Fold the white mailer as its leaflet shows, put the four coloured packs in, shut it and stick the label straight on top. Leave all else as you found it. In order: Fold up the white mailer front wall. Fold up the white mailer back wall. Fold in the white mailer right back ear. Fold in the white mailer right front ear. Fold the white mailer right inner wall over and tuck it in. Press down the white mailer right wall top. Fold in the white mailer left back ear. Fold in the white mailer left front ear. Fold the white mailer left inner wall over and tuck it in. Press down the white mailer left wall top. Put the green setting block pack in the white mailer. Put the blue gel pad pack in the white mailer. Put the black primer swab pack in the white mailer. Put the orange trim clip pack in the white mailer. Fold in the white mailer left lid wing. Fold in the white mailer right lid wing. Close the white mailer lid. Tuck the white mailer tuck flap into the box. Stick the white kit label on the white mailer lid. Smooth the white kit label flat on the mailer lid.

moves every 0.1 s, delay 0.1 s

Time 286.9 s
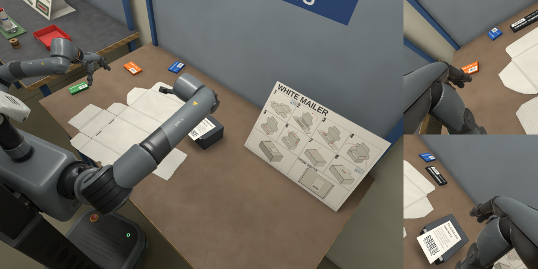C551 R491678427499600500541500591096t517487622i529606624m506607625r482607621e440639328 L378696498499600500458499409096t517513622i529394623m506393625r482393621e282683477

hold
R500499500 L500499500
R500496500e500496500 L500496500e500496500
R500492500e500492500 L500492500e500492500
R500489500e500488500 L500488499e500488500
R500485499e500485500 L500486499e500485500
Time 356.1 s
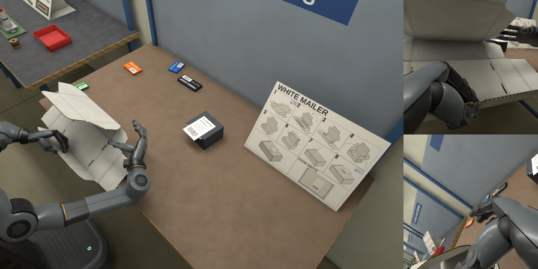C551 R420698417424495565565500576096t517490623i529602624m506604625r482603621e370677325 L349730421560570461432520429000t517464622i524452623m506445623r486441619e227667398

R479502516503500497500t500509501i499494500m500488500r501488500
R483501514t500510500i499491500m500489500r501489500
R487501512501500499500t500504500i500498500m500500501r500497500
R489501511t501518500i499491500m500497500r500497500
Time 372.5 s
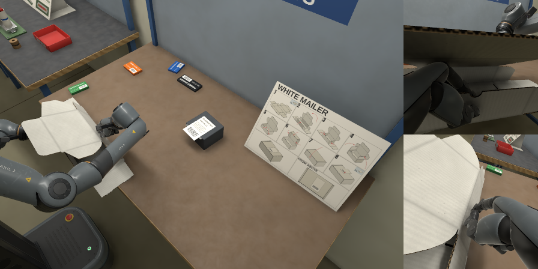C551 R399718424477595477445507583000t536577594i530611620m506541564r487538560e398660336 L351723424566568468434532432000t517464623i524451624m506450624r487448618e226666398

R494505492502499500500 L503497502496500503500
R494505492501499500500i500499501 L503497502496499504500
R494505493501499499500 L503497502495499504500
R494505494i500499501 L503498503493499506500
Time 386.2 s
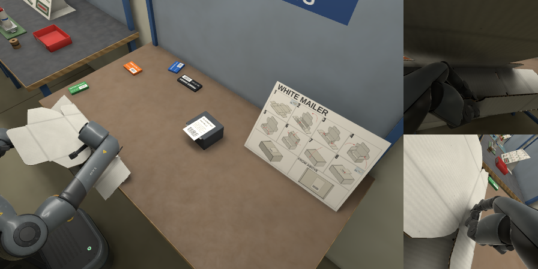C551 R392715413509599511440496580000t535577594i530610620m506541564r487538559e390658307 L349730420568566470437532429000t516465623i523453624m506448624r487446619e228666393

R497508498501499498500
R498505499
R499504499i500498501
hold
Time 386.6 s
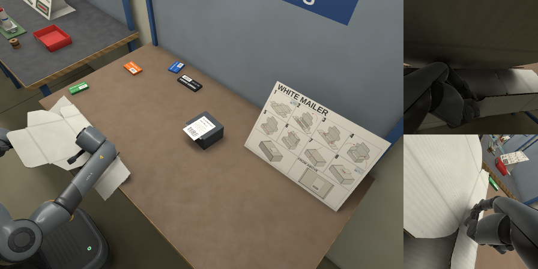C551 R391717413510599514440495580000t536577594i530611620m506541564r487538559e387659305 L349730420568566470437532429000t517465623i523453624m506449624r487447619e228666393

hold
hold
hold
Ri500497501
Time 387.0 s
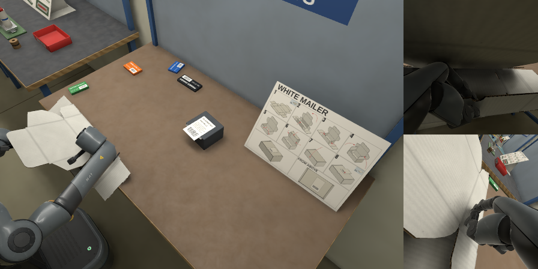C551 R391717413510599514440495580000t536577594i530611620m506541564r487538559e387659305 L349730420568566470437532429000t517465623i523453624m506449624r487447619e228666393

hold
hold
hold
Ri500497501
hold
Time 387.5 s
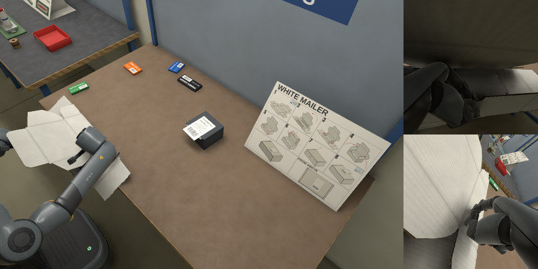C551 R391717413510599514440495580000t536577594i530611620m506541564r487538559e387659305 L349730420568567470437532429000t517465623i523453624m506449624r487447619e228666393

hold
Ri500496501
hold
hold
Ri500496502
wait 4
Ri500496502
hold
hold
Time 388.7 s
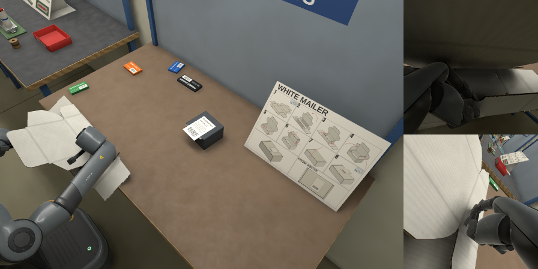C551 R391717413510599514440495580000t536577594i530610621m506541564r487538559e387659305 L349730420568567470437532429000t517465623i523453624m506449624r487447619e228666393

Ri500496501
Ri500495501
Ri500496501
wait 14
Lt508465483i498523486r500506497
hold
Ri500495501
hold
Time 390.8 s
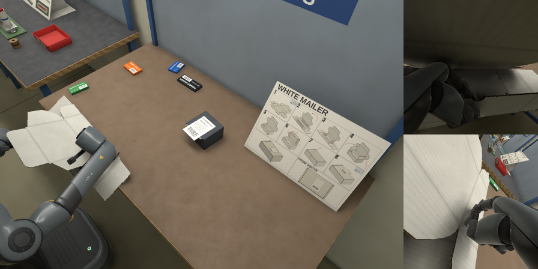C551 R391717413510599514440495580000t536577594i530610621m506541564r487538559e387659305 L349730420568566470437532429000t516465623i523453624m506449624r487447619e228666393

hold
hold
Ri499494502
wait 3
Ri499493502
hold
Ri499493503
Ri499495503
hold
hold
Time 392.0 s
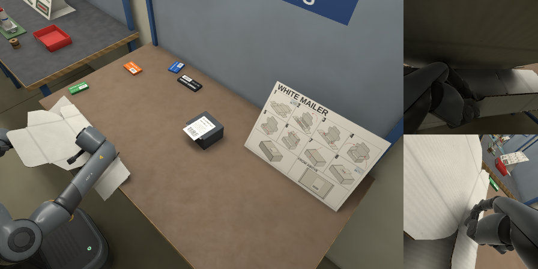C551 R391717413510599514440495579000t536577594i529609621m506541564r487538559e387659305 L349730420568566470437532429000t516465623i523453624m506449624r487447619e228666393

Ri500496501
hold
hold
hold
hold
hold
Ri500496501
hold
hold
hold
hold
hold
Ri500497501
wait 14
Ri500497501
hold
hold
hold
hold
hold
hold
hold
hold
hold
R503498501498500500500
R505494503497500501500
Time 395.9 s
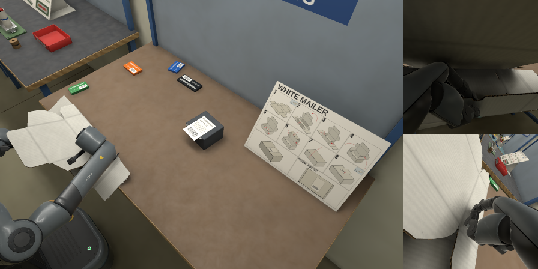C551 R391717413510599514440495579000t536577594i530610620m506541564r487538559e387659305 L349730420568567470437532429000t516465623i523453623m506449624r487447619e228666393

R506491505497499502500
R505491505497499502500i500499501
R506491505497500502500
R506492504497500502500i500501500
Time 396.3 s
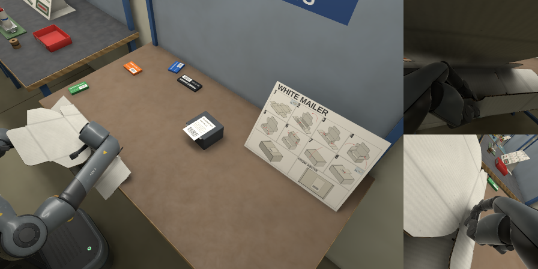C551 R393714414507599510439496579000t536577594i529608621m506541564r487538559e390659308 L349730420568566470437532429000t517465623i523453624m506449624r487447619e228666393

R507492505497500502500
R507493505497500503500
R507494505497500503500i500501499
R507495505498500502500
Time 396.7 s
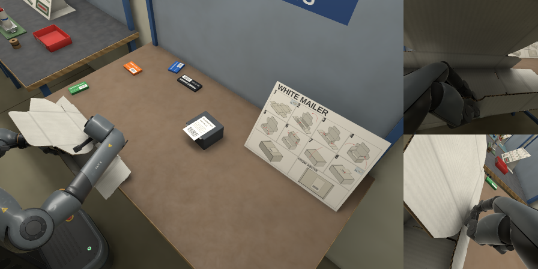C551 R396711416504600506439498579000t536577594i529609621m506541564r487538559e393658312 L349730420568566470437532429000t517465623i523453624m506449624r487447619e228666393

R507496504498500502500
R508496503i500501500
R508497502499500501500
R508497502499500501500
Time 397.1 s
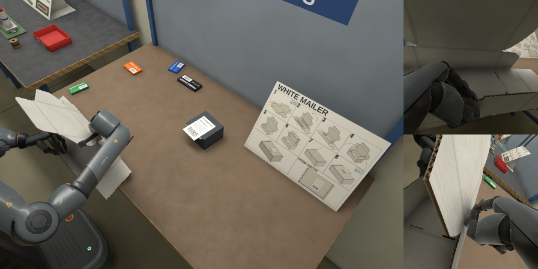C551 R398709417501600503439498579000t536577594i529610621m506541564r487538559e395657315 L349730420569566470437532429000t517465623i523453624m506449624r487447619e228666393

R509498501499500501500
R511499498499500501500
R512499496
R514499495
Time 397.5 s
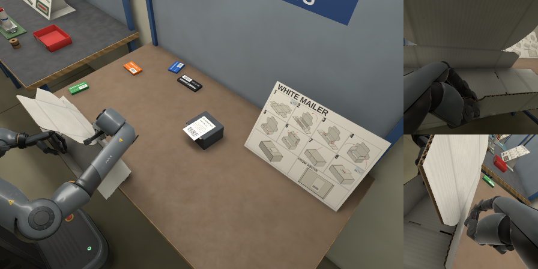C551 R402708417499600502439498579000t536577594i530610621m506541564r487538559e397657317 L349730420569566470437532429000t517465623i523453624m506449624r487447619e228666393

R517501493502500499500
R521504489503500497500
R527507483505500495500
R533509479508500494500
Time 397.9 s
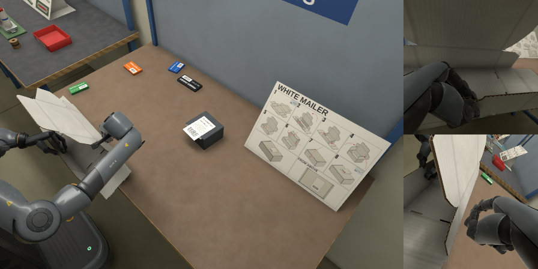C551 R410709414501600504439497579000t536577594i530610621m506541564r487538559e397656315 L349730420569566470437532429000t517465623i523453624m506449624r487447619e228666393

R535510477509500494500
R533510478508500494500
R521507487505500496500
R507503496
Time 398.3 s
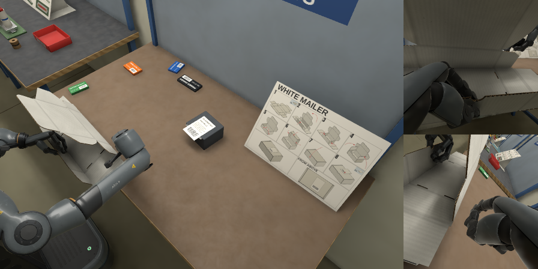C551 R424712405509598516439493579000t536577594i530610621m506541564r487538559e394655308 L349730420569566470437532429000t517465623i523453624m506449624r487447619e228666393

hold
hold
R494507504494500505500
R488515506490500509500
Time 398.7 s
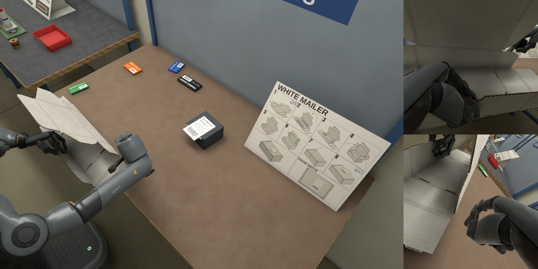C551 R426713404510598518439492579000t536577594i530610621m506541564r487538559e393655308 L349730420569566470437532429000t517465623i523453624m506449624r487447618e228666393

R484517499493501507500
R481516489498502503500e488506490
R476515482503505500500e477507476
R473513483506507497500e470506469
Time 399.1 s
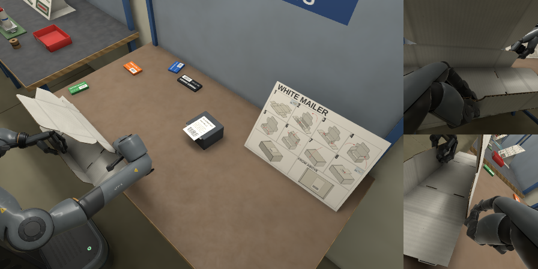C551 R420720403502600508440494580000t536577594i530610621m506541564r487538559e393657309 L349730420568566470437532429000t517465623i523453624m506449624r487447618e228666393

R470513486508508495500
R469511492509509493500
R470508498508511490500i500501499
R471505502507512488500
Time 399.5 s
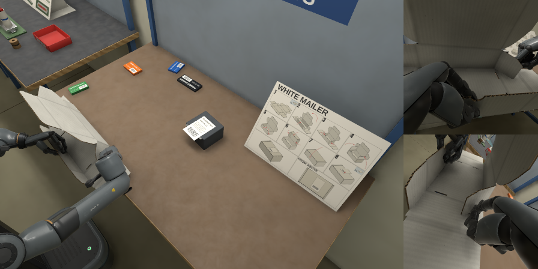C551 R408725397510598518450489586000t536577594i529609621m506541564r487538559e379659296 L349730420568566470437532429000t516465623i523453624m506449624r487447618e228666393

R473504506508511488500
R474503509509511489500
R476502512510512491500
R478502516511512492500
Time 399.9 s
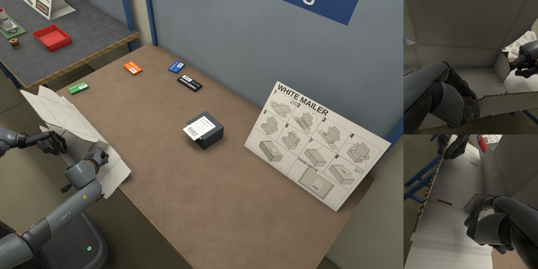C551 R398727399530592526464486592000t536577594i529609621m506541564r487538559e365660288 L349730420568566470437532429000t517465623i523453624m506449624r487447618e228666393

R481500521511513494500
R484498524511513496500
R490497524510511497500
R495498520509508498500
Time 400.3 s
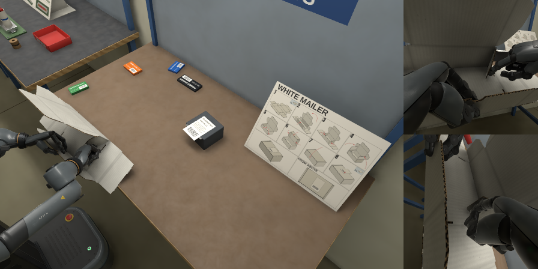C551 R390727408543584533481473594000t536577594i529609621m506541564r487538559e348667291 L349730420569566470438532429000t517465623i523453624m506449624r487449618e228666393

R499498512506505499500i500502500
R501499505
hold
hold
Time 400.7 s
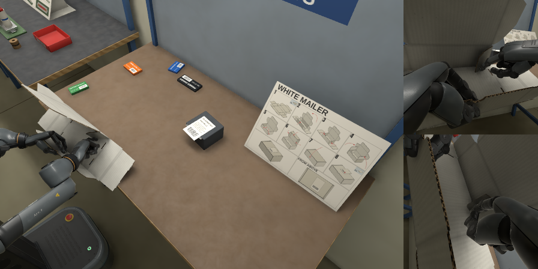C551 R389726413548580536488465593000t536577594i530610621m506541564r487538559e343669295 L349730420569566470438532429000t517465623i523453624m506449624r487449618e228666393

Ri500502499
R500500498499499500500
R502502488496495501500
R505502476493492503500i500501499e531482479
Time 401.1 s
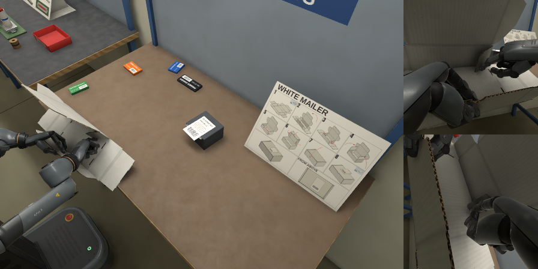C551 R389726412547581536487467593000t536577594i530611620m506541564r487538559e344669295 L349730420569566470438533429000t517465623i523453624m506449624r487449618e228666393

R513499470491489506500 Lt507466483m500502499r500504498
R521495470490488508500
R527492472489488509500i500499501
R526490475490489509500
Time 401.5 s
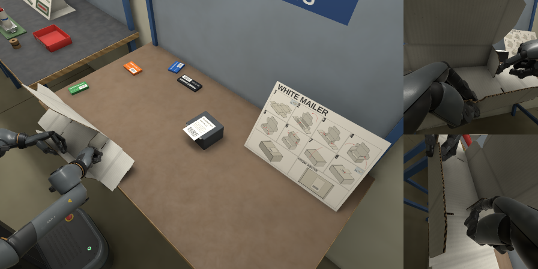C551 R395725400534589531474477594000t536577594i530611620m506541564r487538559e361659286 L349730420569566470438533429000t517465623i523453624m506449624r487449618e228666393

R517493485494493506500
R506497495
hold
hold
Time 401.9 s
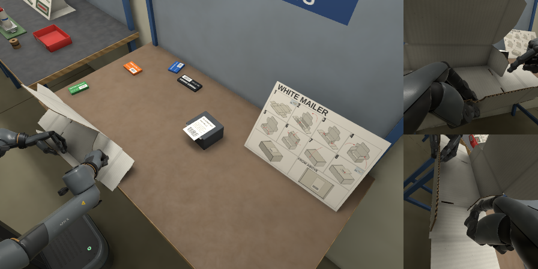C551 R400723395525593527467482593000t536577594i530610621m506541564r487538559e370653284 L349730420569566470438532429000t517465623i523453624m506449624r487449618e228666393

hold
R499502497500502500500 L501501501500501501500
R497503495501503500500 L500501501500503501500
R495503494502503500500 L500501501500504501500
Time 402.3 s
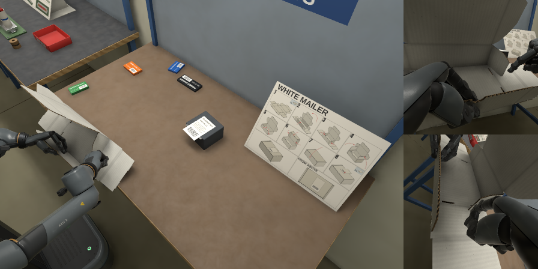C551 R400723394526593526469482593000t536577594i530610621m506541564r487538559e370652283 L349730420568567469437532429000t517465623i523453624m506449624r487449618e228666393

R495503494503503500500 L499502501500504502500
R496503495502503500500 L500501501500503502500
R497503498501502499500 L500501501501503502500
R500502511498495497500
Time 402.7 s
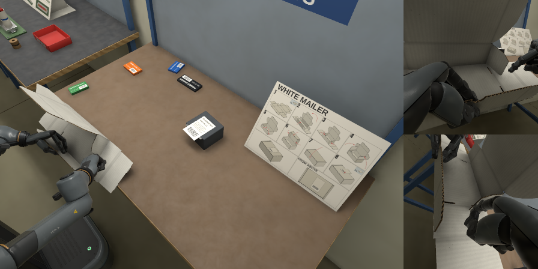C551 R398724391527592528473479594000t536577594i530610621m506541564r487538559e364653281 L349730420565568466433531433000t517465623i524453624m506449624r487449618e227667398

R503501523494490495500 L500501500500502501500
R503500527495491494500
R497502525498495493500 L501501501t506466483r500502499
R487503520505502493500 L501500500500500500500
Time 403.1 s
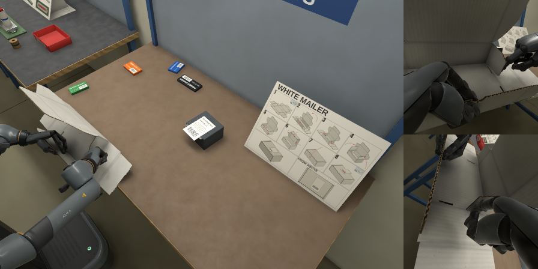C551 R399725400531591526462487591000t536577594i530610621m506541564r487538559e373654287 L349731420564569465431531434000t517465623i523453624m506449624r487449618e226667400

R480502517510508493500 L500500500
R478500519512512495500i500501499
R482498523512513497500 L500500500
R490497523510511498500
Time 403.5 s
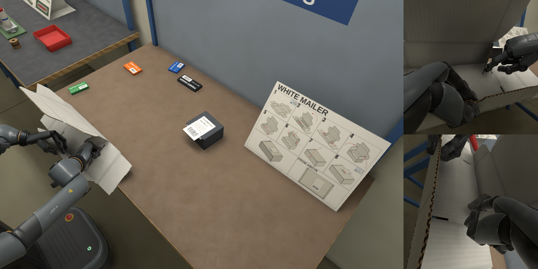C551 R391725409543584534472477593000t536577594i529609621m506541564r487538559e363662290 L349730420564569466432531434000t516465623i523453624m506449624r487449618e226667400

R496497520508508498500
R499497514505505499500
R500499508503502500500
hold
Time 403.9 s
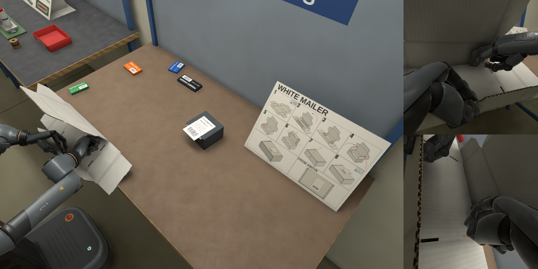C551 R390724416548580537481468593000t536577594i529609621m506541564r487538559e350669295 L349730420564569466432531434000t516465623i523453624m506449624r487449618e226667400

hold
R500500500
Ri500502500
hold
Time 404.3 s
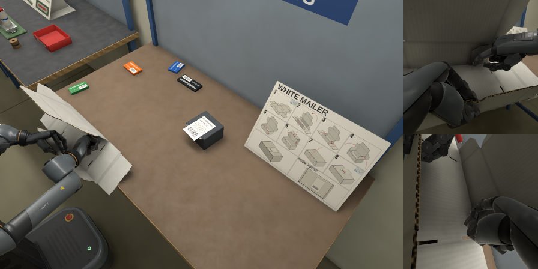C551 R390724417548579538481467593000t536577594i530610620m506541564r487538559e350670296 L349730420564569466432531434000t516465623i523453624m506449624r487449618e226667400

hold
Ri500502499
R501500498i500501499
R502502488497496501500
R505503476493492502500
